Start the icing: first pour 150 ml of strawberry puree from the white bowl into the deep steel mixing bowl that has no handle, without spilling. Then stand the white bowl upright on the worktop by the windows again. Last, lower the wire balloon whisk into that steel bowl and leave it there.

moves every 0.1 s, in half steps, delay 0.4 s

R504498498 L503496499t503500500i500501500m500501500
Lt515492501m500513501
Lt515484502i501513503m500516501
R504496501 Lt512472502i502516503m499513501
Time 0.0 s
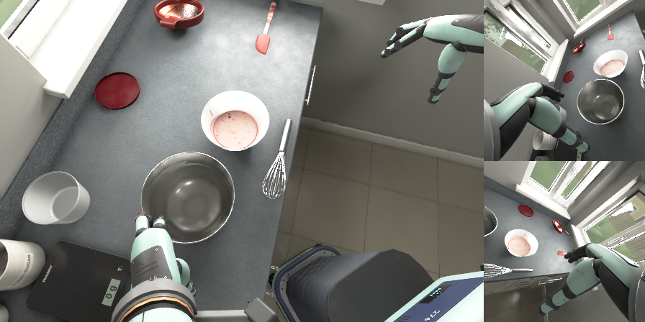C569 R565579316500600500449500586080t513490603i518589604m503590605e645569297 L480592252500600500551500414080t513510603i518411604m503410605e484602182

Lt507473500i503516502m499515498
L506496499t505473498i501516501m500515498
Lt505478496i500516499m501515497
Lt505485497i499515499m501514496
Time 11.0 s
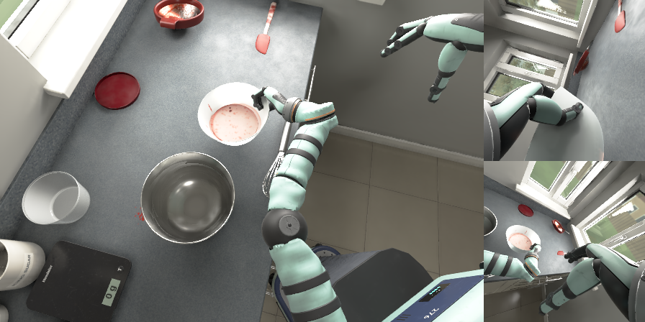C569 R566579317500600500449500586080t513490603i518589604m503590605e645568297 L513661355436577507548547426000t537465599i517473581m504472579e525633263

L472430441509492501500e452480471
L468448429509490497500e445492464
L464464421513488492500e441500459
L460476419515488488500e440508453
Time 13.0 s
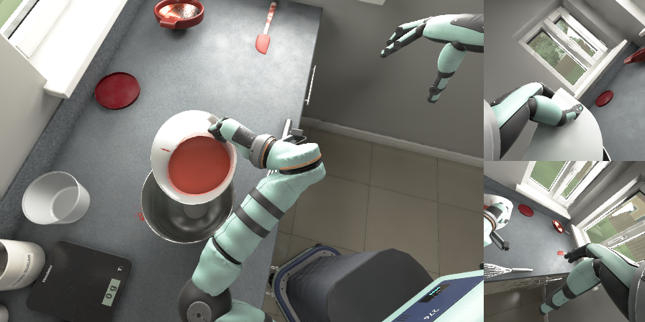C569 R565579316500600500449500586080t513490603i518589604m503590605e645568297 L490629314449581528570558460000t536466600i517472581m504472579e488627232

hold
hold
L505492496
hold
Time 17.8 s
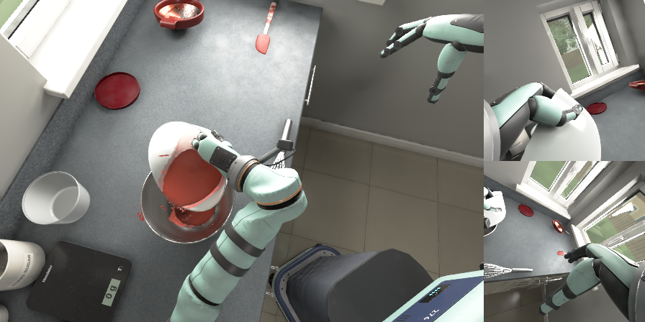C569 R565579316500600500449500586080t513490603i518589604m503590605e645568297 L485622307470577557585548479000t535466600i517472581m504472579e482628218

hold
hold
hold
hold
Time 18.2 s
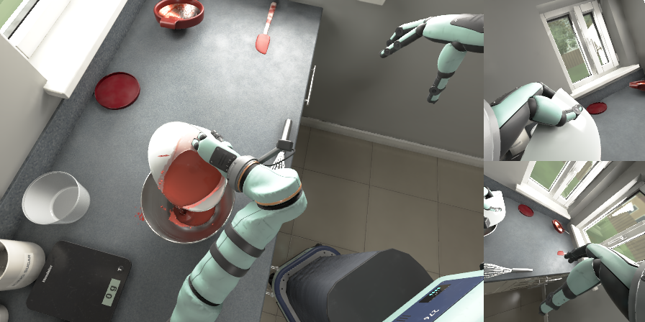C569 R565579316500600500449500586080t513490603i518589604m503590605e645568297 L485622307470577557585548479000t535466600i517472581m504472579e481628218

hold
hold
hold
hold
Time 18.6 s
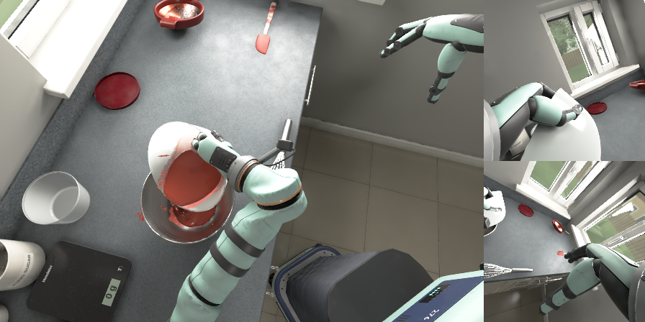C569 R565579316500600500449500586080t513490603i518589604m503590605e645568297 L485622307470577557585548479000t535466600i517472581m504472579e481628218

hold
hold
hold
hold
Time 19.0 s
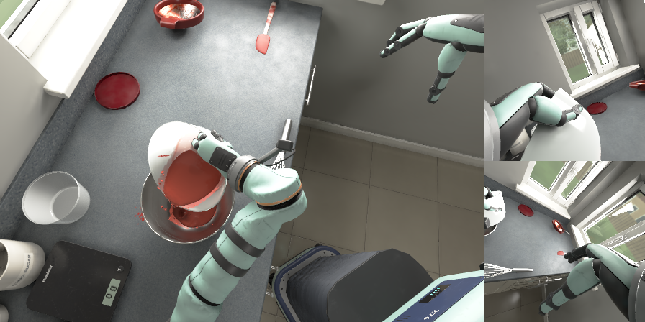C569 R565579316500600500449500586080t513490603i518589604m503590605e645568297 L485622307470577557585548479000t535466600i517472581m504472579e481628218

hold
L507496500497500505500
L509502504493500507500
L513510509486498510500
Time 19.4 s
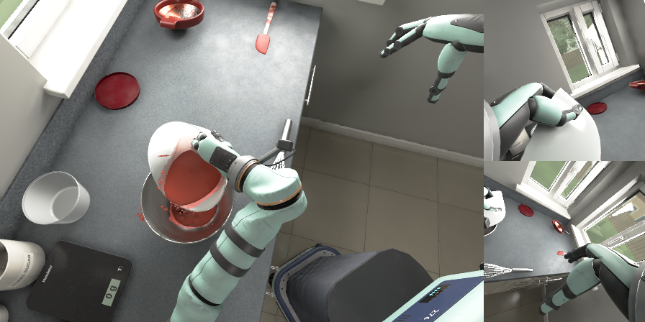C569 R565579316500600500449500586080t513490603i518589604m503590605e645568297 L485622307470577557585548479000t535466600i517472581m504472579e481628218

L517514514482500512500
L519510518480500516500
L519506515479500517500
L517508514477500516500
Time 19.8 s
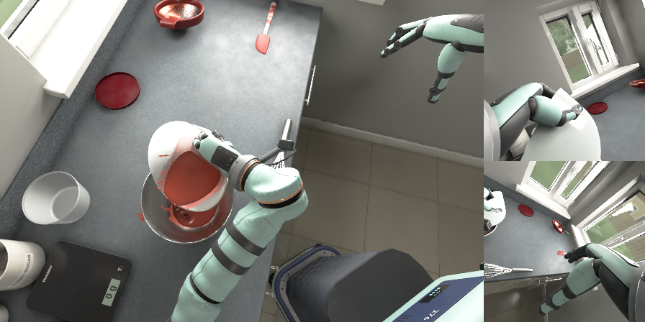C569 R565579316500600500449500586080t513490603i518589604m503590605e645568297 L485623308468577555584550478000t535466600i517472581m504472579e482628219

L516508513477500516500
L517504514478500519500
L519504518478500519500
L522500524476502518500
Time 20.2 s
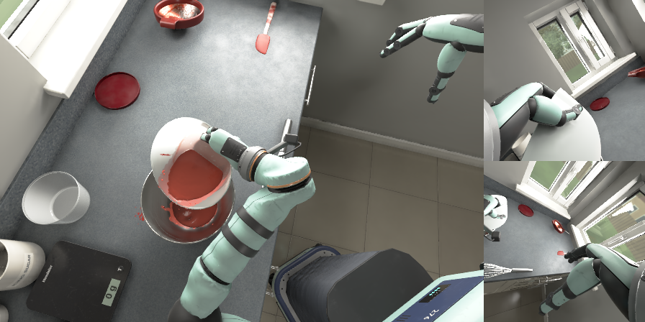C569 R565579316500600500449500586080t513490603i518589604m503590605e645568297 L488627311460581544578555471000t535466600i517472581m504472579e485629226

L527496532473504518500
L533492544474506521500e537480549
L537490556476508522500e544476550
L543492569477512521500e554478557
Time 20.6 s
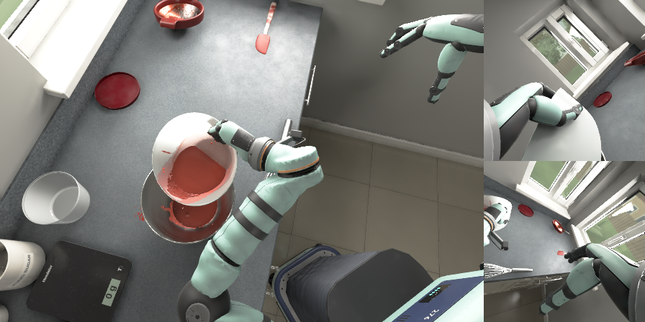C569 R565579316500600500449500586080t513490603i518589604m503590605e645568297 L490630315450581530572558462000t535466600i517472581m504472579e488628233

L546496579478514519500e562480558
L549504582481514518500e569482555
L549516582483516518500
L544536575486516514500
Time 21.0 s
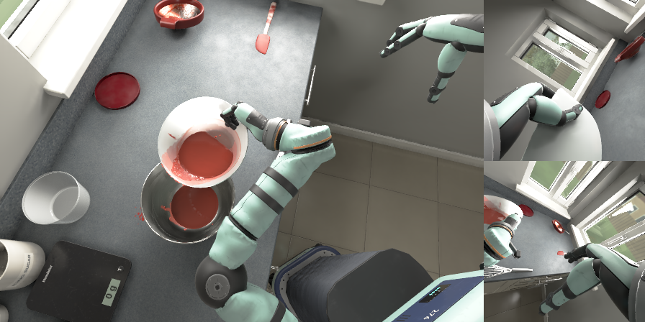C569 R565579316500600500449500586080t513490603i518589604m503590605e645568297 L496630325439578517561559448000t535466600i517472581m504472579e497625243

L536554565491514511500
L525574545494510508500
L517588525496508507500
L511592512e523546513
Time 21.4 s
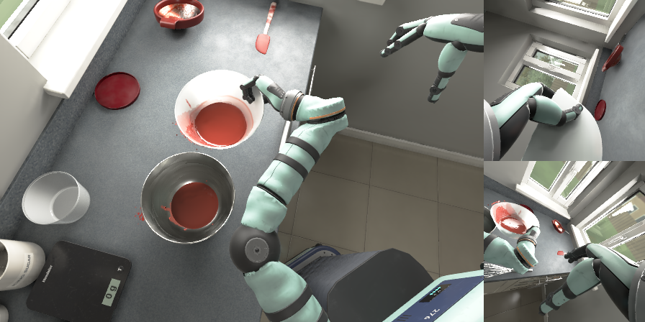C569 R566579316500600500449500586080t513490603i518589604m503590605e645568297 L505633343431572512548557433000t535466600i517472581m504472579e512622256

L505592503e517544507
L503578499e515542503
L502560497e515536503
L503538495e512524500
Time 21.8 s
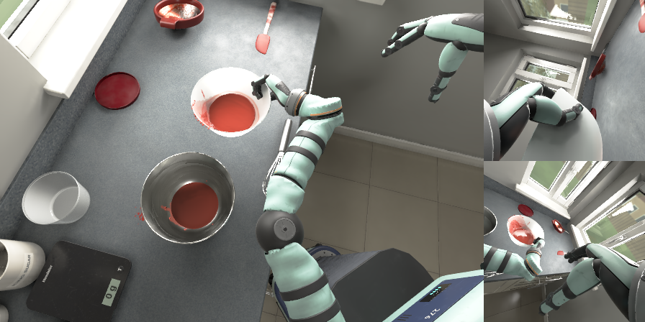C569 R566579317500600500449500586080t513490603i518589604m503590605e645568297 L511650355428568513540556427000t535466600i517472581m504472579e522629262

L503518495e509512501
L503502495e508504503
Le506502502
hold
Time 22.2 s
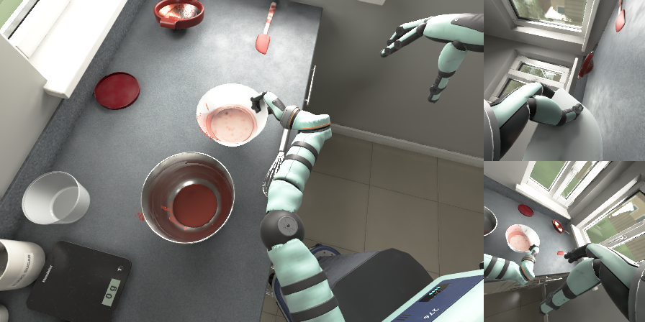C569 R566579317500600500449500586080t513490603i518589604m503590605e645568297 L512668356428568514539556427000t536466600i517472581m504472579e525638263

hold
L502494497498502503500
hold
L502494494
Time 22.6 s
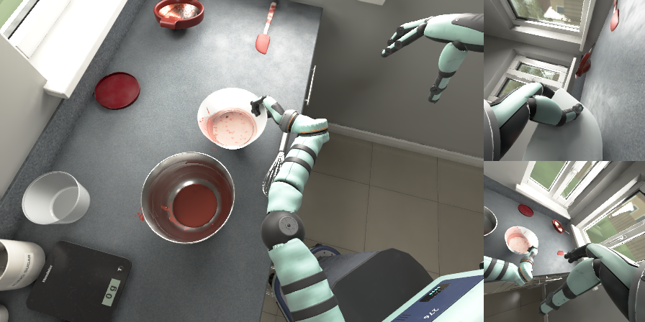C569 R566579317500600500449500586080t513490603i518589604m503590605e645568297 L512672356428568514539556427000t536466600i517472581m504472579e525640263

L502498494501502503500
L503506495502504504500
L505510496503506502500
L505510496502508501500
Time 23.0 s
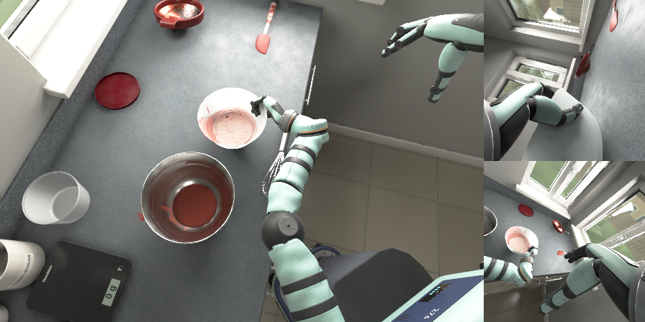C569 R566579317500600500449500586080t513490603i518589604m503590605e645568297 L512672356428568514538556426000t536466600i517472581m504472579e525640263

L503506495502506501500
L503502495501504503500
hold
hold
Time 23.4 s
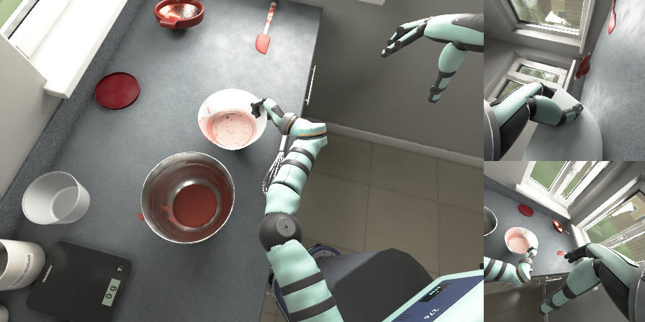C569 R566579316500600500449500586080t513490603i518589604m503590605e645568297 L512674356429568518536557427000t536466600i517472581m504472579e524641262

L502494497499500502500
hold
hold
hold
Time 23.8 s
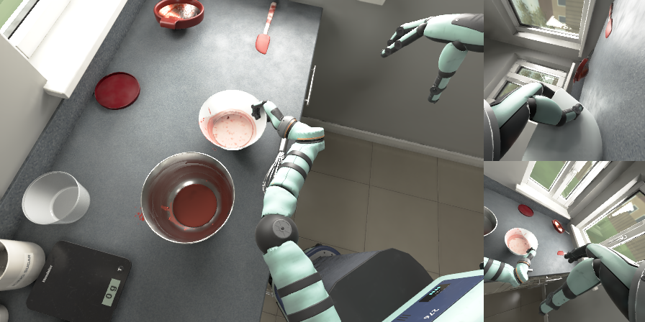C569 R566579316500600500449500586080t513490603i518589604m503590605e645568297 L512676356429567521534558426000t536466600i517472581m504472579e523642262

L499494494
hold
hold
hold
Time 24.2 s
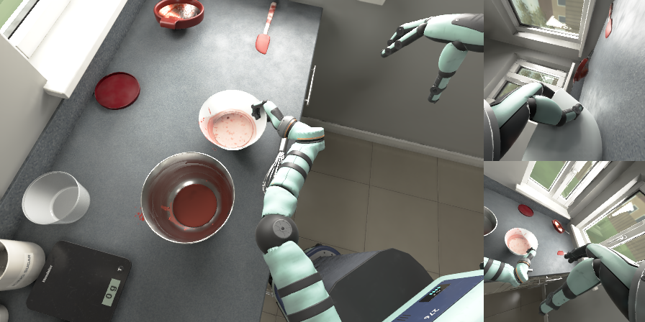C569 R566579316500600500449500586080t513490603i518589604m503590605e645569297 L512676356429568521534558426000t536466600i517472581m504472579e523642262

Lt499493499i498503498
Lt500488496i497504497
Lt500485495i497505496
Lt499485495i497505495
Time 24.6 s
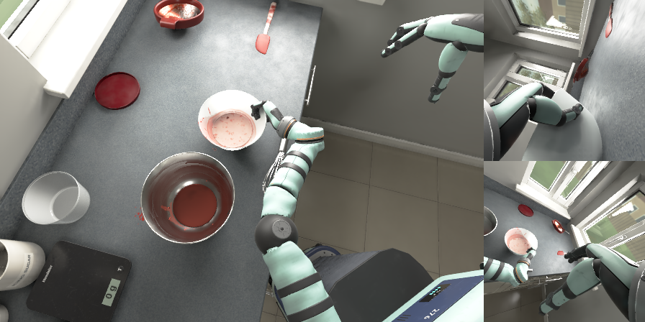C569 R566579316500600500449500586080t513490603i518589604m503590605e645569297 L512676356429568521534558426000t536466600i517472581m504472579e522642262

Lt499489496i499504496
Lt499495498i501502496
Lt500503501i503499498
Lt501510502i503497499
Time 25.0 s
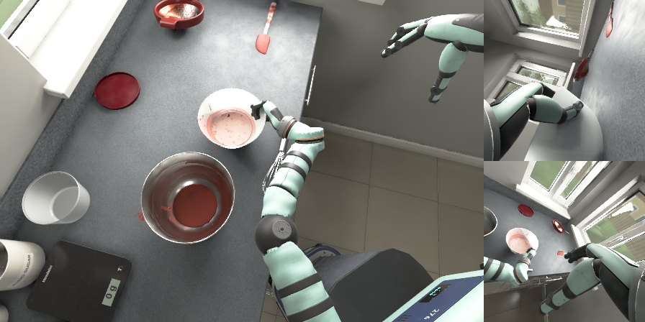C569 R566579316500600500449500586080t513490603i518589604m503590605e645568297 L512676356429568521534558426000t539462598i515474580m504472579e522642262

hold
Lt501504502i499499502
Lt500498500i498500504
L501498498501500498500t500496499i498501503
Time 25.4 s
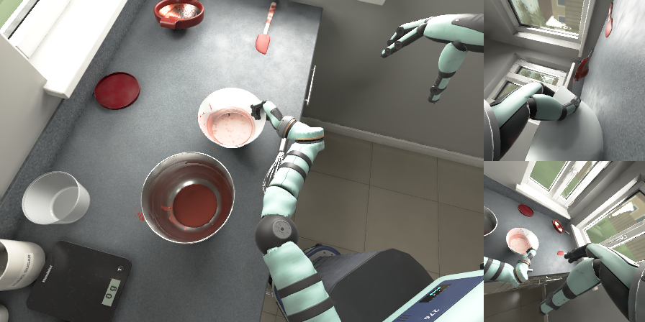C569 R566579316500600500449500586080t513490603i518589604m503590605e645569297 L512676356429567521533558426000t541456596i516476578m504472579e522642262

L499498497t501498500i498501503
Lt501500500i499501500
Lt501501501i500501498
Lt501501500i502500496
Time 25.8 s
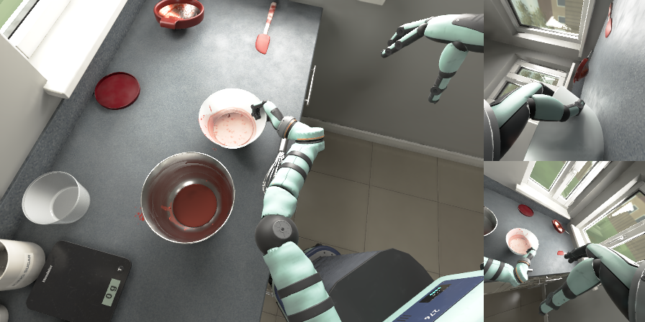C569 R566579316500600500449500586080t513490603i518589604m503590605e645569297 L512676356429567521533558426000t543463598i516473580m504472579e522642262

Lt501501501
L501496498i502499498
L504486498t501501500i502498498
L509472501t501501500i501499500
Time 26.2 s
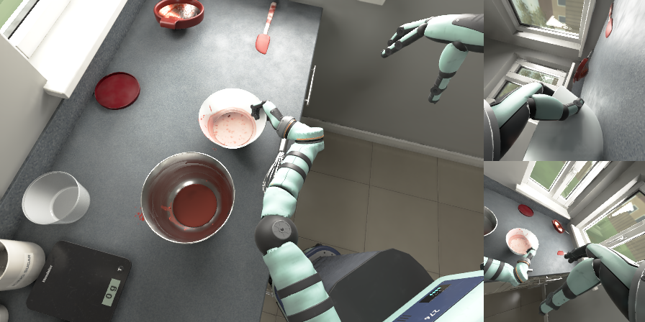C569 R566579316500600500449500586080t513490603i518589604m503590605e645569297 L512676356430568521534558426000t543461598i515474582m504472579e522642261

L514452504t501501500i500499502
L520434506i498501503e515464510
L522426507t501500500
L521428509i499501500
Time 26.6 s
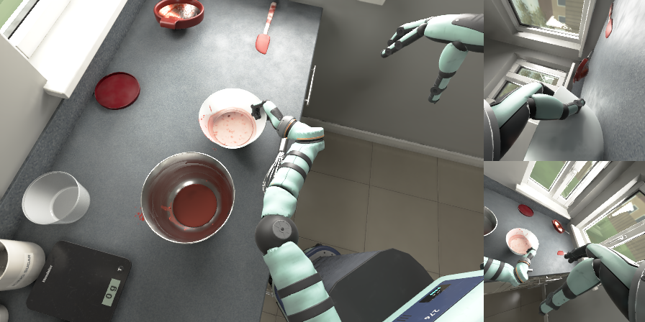C569 R566579316500600500449500586080t513490603i518589604m503590605e645569297 L512675356430568521534558426000t544463599i517473578m504472579e522642262

L514446504
L507464500t501500499
L503482499
hold
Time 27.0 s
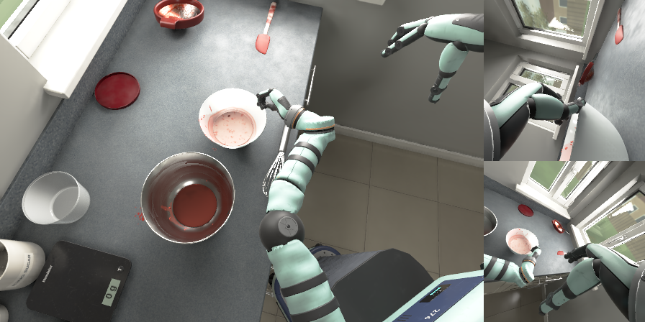C569 R566579316500600500449500586080t513490603i518589604m503590605e645568297 L516663358429568521533558426000t545463599i516473581m504472579e525635263

Lt501500500
hold
Lt491502504i500499505m500496508
Lt483512506i501492509m500492510
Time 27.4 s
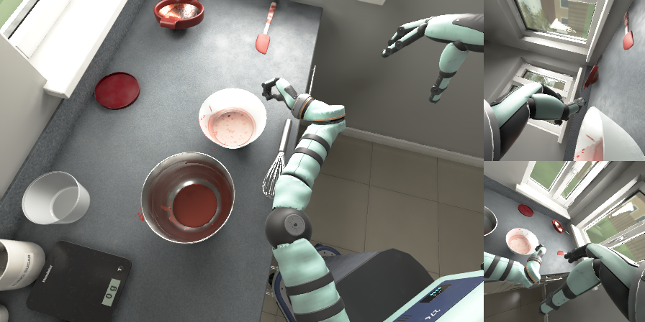C569 R566579316500600500449500586080t513490603i518589604m503590605e645568297 L518655360430568521534558426000t546463598i516474580m504472579e527631264

Lt483514506i501491509m500491510
Lt483513504i501490509m500490509
Lt481513502i500489508m500489509
Lt484513500i500488507m500489508
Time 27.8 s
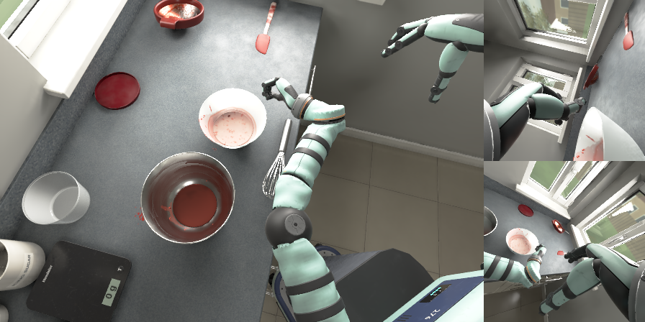C569 R566579316500600500449500586080t513490603i518589604m503590605e645568297 L518655360429568521534558426000t545464599i516473582m504471581e527631264

L501496496t490514499i500488506m500488507
Li500487505m499487506
Li500487504m499487505
Lt499502500i500486504m499486505
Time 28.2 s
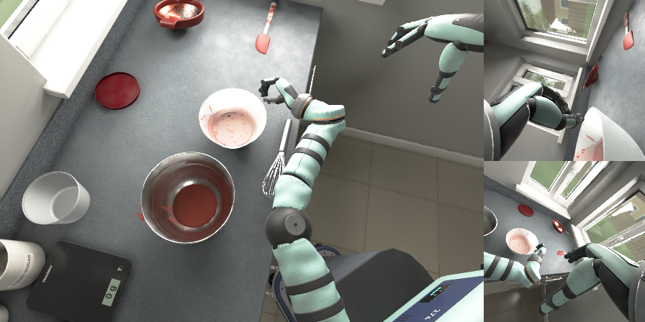C569 R566579316500600500449500586080t513490603i518589604m503590605e645568297 L518655360429568521534558426006t523479605i517462594m504459594e527631264

Li500489503m500486503
Li500492502m500489501
Li501494502m500494500
Li501495502
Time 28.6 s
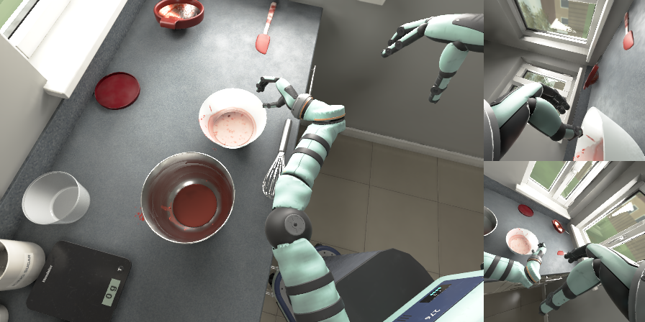C569 R566579316500600500449500586080t513490603i518589604m503590605e645568297 L518655360429568521534558426034t513492604i517446601m504444602e527631264

L503498495502498494500i500495501e506494502
L514500490504494483500e508486503
L527502484506490473500e509478501
L537506477509484461500e512470503
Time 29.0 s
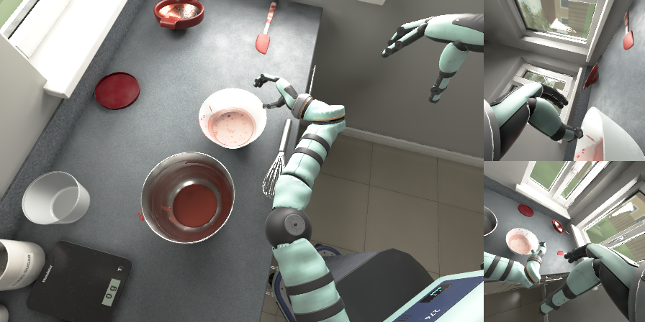C569 R566579316500600500449500586080t513490603i518589604m503590605e645568297 L518655360429568521534558426048t513493605i517434604m503430605e527631264

L546506466510476452500e515460503
L553508456508468448500e521454504
L554508447505462448500e520450499
L552504443503458452500e523450498
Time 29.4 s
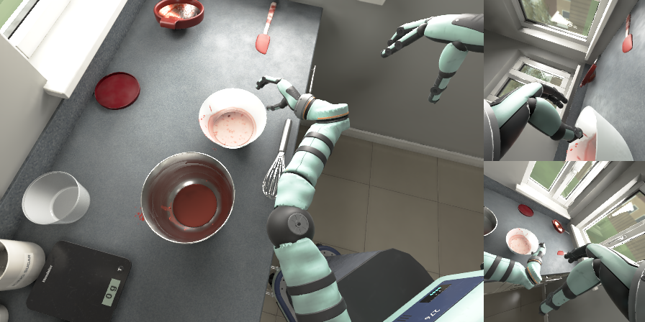C569 R566579316500600500449500586080t513490603i518589604m503590605e645569297 L522656358437575520543555429051t513493605i517429605m503429605e527628264

L546500442500458460500e521456497
L538498446498462470500e520468499
L530496455497470479500e516476498
L518494469497480486500e510486499
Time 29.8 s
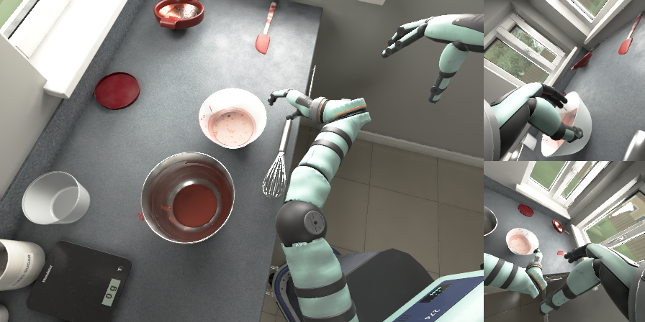C569 R566579316500600500449500586080t513490603i518589604m503590605e645569297 L533659349465593515576537446051t513493605i517429605m503429605e530618264

L508496484497490493500e509494501
Le508500503
hold
hold
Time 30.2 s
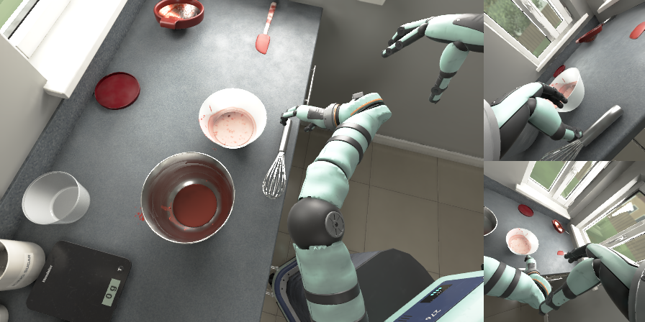C569 R566579316500600500449500586080t513490603i518589604m503590605e645568297 L543660338485598509594517471051t513492605i517429605m503429605e534609263

hold
hold
hold
L498498496
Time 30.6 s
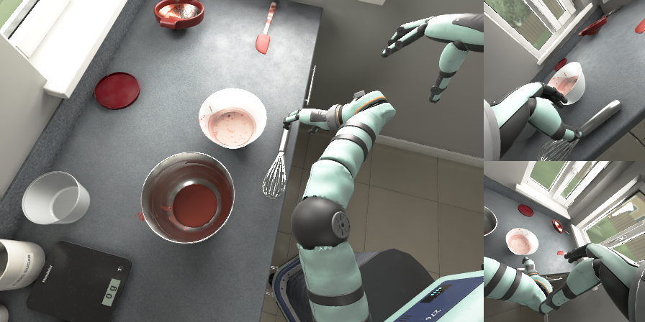C569 R566579316500600500449500586080t513490603i518589604m503590605e645568297 L544660336487599507596514475051t513492605i517429605m503429605e535608263

hold
hold
L499498497i500501500
L497508498t500499500
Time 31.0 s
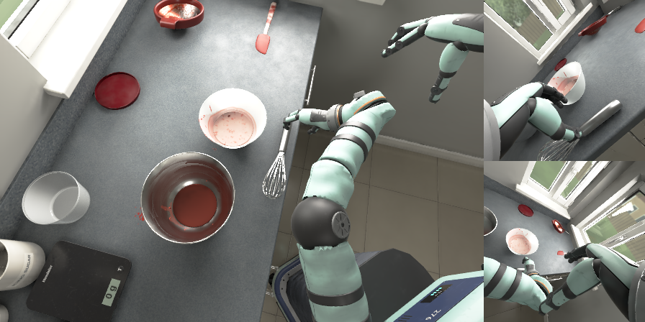C569 R566579316500600500449500586080t513490603i518589604m503590605e645568297 L544660336488599507596514475051t513492605i517429605m503429605e535608263

L494524498
L489546502
L485566505
L483574503
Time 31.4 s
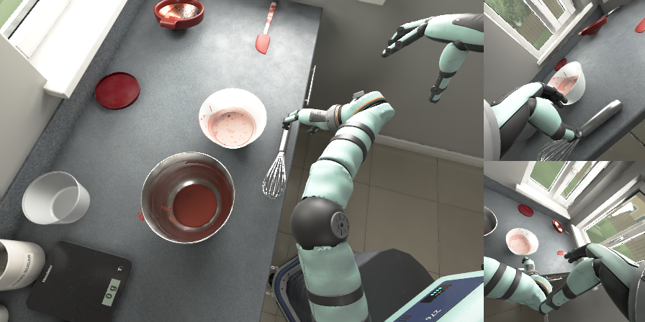C569 R566579316500600500449500586080t513490603i518589604m503590605e645568297 L543660336488599507596514475051t512492605i517429605m503429605e534608263

L484572502
L488558500
L492540497
L497524498
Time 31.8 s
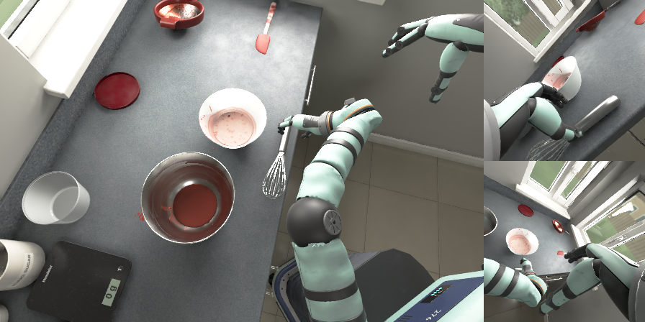C569 R566579316500600500449500586080t513490603i518589604m503590605e645568297 L541671337487599506596514475050t513492605i517430605m503429605e533614264

L499512497
hold
L499498497
hold
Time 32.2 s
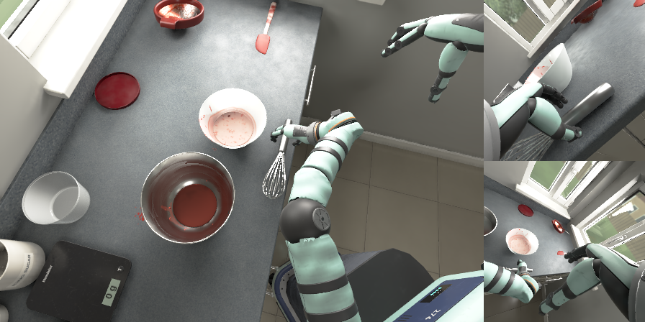C569 R566579316500600500449500586080t513490603i518589604m503590605e645568297 L538684338488599506596514475050t513492605i517430605m503429605e532623265

hold
Lt500498500i500503500m500503500
Lt500496500i500506500m500505500
Lt500496500m500505500
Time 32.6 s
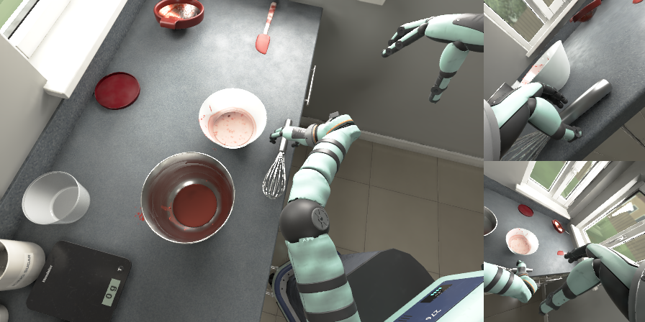C569 R566579316500600500449500586080t513490603i518589604m503590605e645568297 L538686338488599507596514475050t513492605i517430605m503429605e533624265

Lt500496500i500505500m500505500
Lt500496500i500505500m500505500
Lt500496500m500505500
Lt500496500i500504500m500505500
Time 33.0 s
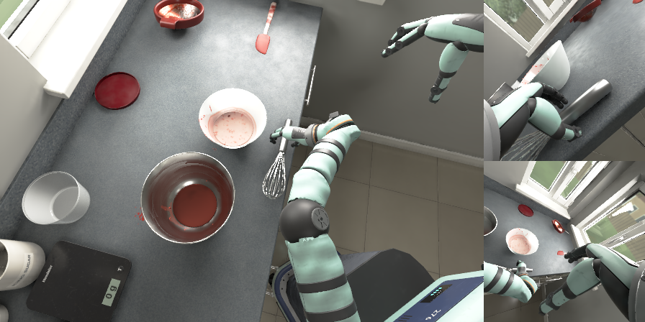C569 R566579316500600500449500586080t513490603i518589604m503590605e645568297 L538686338488599507596514475046t513490605i517432605m503432605e533624265

Lt500495500i500504500m500505500
Lt500495500i500504500m500505500
Lt500495500i500504500m500505500
Lt500495500i500504500m500505500
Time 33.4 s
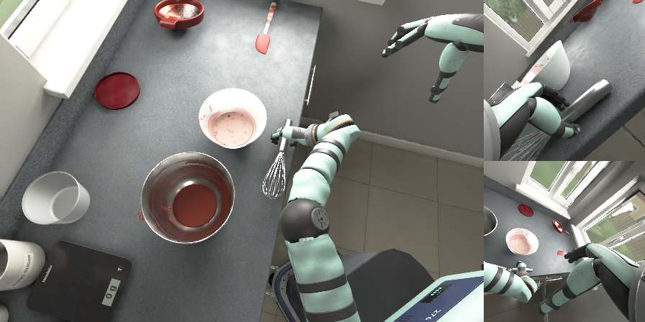C569 R566579316500600500449500586080t513490603i518589604m503590605e645568297 L538686338488599507596514475035t513486605i517438605m503438605e533624265

Lt500499500i500504500m500501500
Lt500498499i501500500m500501499
Lt501487496i500506498m500504498
Lt502476492i500513496m500508497
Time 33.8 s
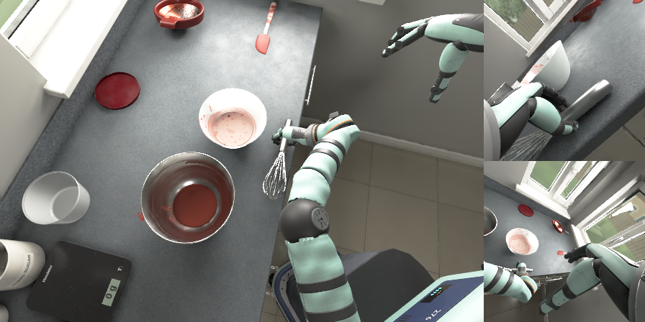C569 R566579316500600500449500586080t513490603i518589604m503590605e645568297 L538686338488599507596514475025t513481605i517443605m503443605e533624265

Lt503470488i499518493m500511496
Lt503472489
L502486497t503472489i499518493m501511496
L503476495
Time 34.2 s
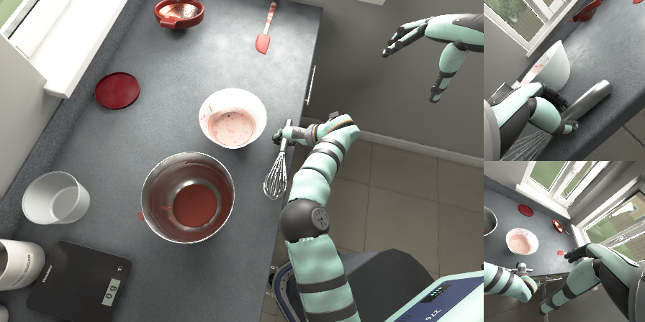C569 R566579316500600500449500586080t513490603i518589604m503590605e645568297 L538686338488599507596514475022t513480604i518445605m503444605e532624265

L507462493
L511450495
L508456496
L505470496
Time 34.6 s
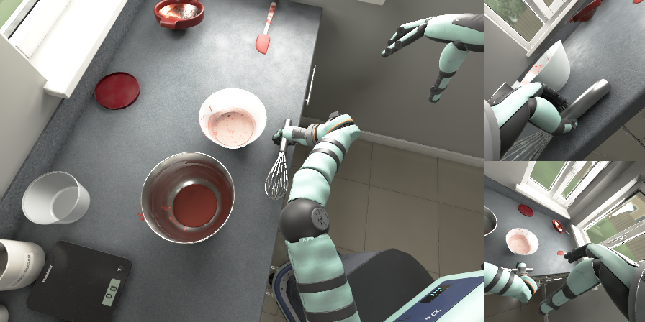C569 R566579316500600500449500586080t513490603i518589604m503590605e645568297 L538686338487599507596514475020t513478604i517445605m503445605e533623265

L502484497
hold
hold
L497482493
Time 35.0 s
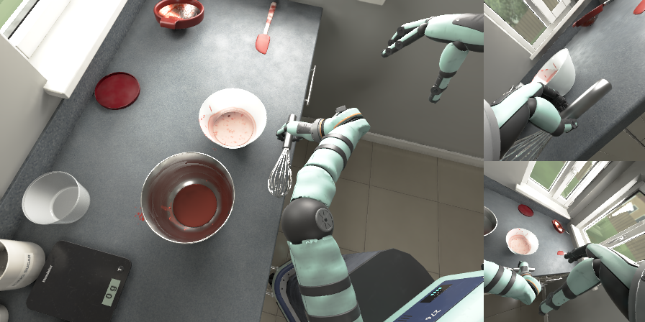C569 R566579316500600500449500586080t513490603i518589604m503590605e645568297 L540677338488599507596514475020t513478604i517445605m504445605e533618265

L494464491503500499500
L487440487506502499500
L480418480507504497500
L473402472508506498500
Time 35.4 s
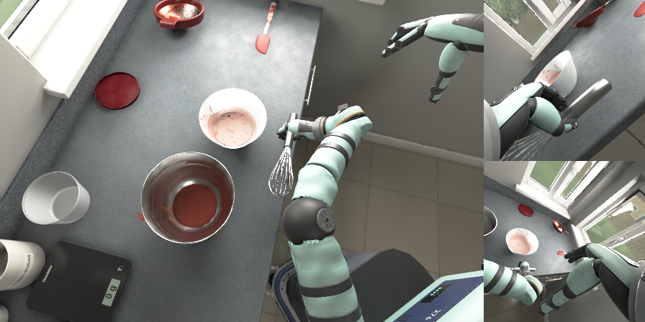C569 R566579317500600500449500586080t513490603i518589604m503590605e645568297 L540676338488599507596514475020t513478604i517445605m504445605e533617265

L466398468509508497500
L459400464511512495500
L452406461512518493500
L445420456514524490500
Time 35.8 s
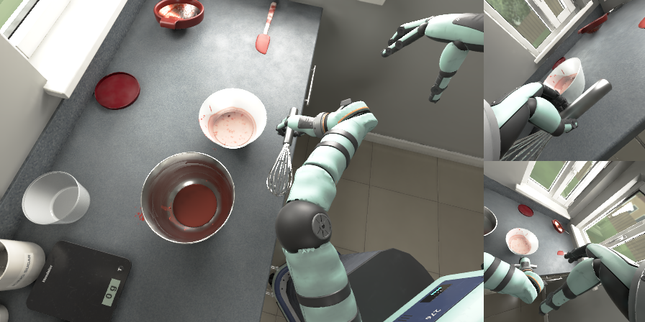C569 R566579317500600500449500586080t513490603i518589604m503590605e645568297 L538664335489599510596514474020t513478604i517445605m504445605e527609261

L443436453515528488500
L443454453513530487500
L443468455512532486500
L447476458510532485500
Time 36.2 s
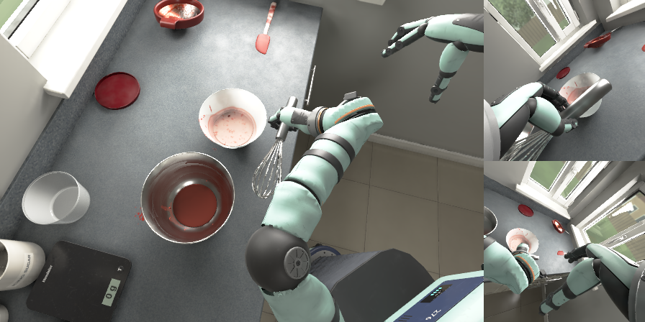C569 R566579316500600500449500586080t513490603i518589604m503590605e645568297 L529643328494598520593513465020t513478604i517445605m504445605e513597248

L448482459511530483500
L448488459512528482500
L450492460510528481500
L453498462508526481500
